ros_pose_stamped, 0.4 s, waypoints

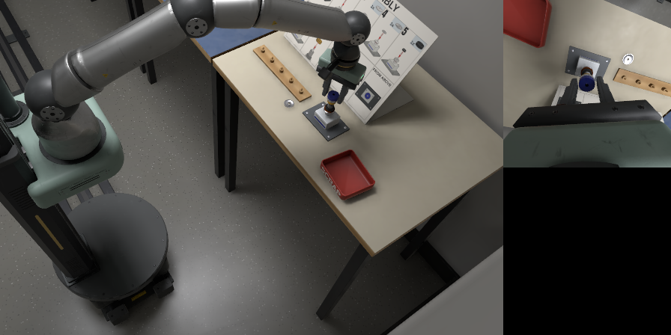R 672 -260 115, 0 0 -100, -38 92 0, 36. Base. Camera 6 -800 1030, 33 43 -84, 84 -54 5
pose: {position: {x: 0.6721, y: -0.2602, z: 0.1152}, orientation: {x: -0.194, y: 0.981, z: 0.000, w: 0.001}}
gripper: {position: 0.0359}
base: {forward: 0.0000, left: 0.0000, turn_left: 0.000}

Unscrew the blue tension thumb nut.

pose: {position: {x: 0.6724, y: -0.2606, z: 0.1158}, orientation: {x: 0.276, y: 0.961, z: -0.001, w: 0.001}}
gripper: {position: 0.0364}
base: {forward: 0.0000, left: 0.0003, turn_left: 0.000}
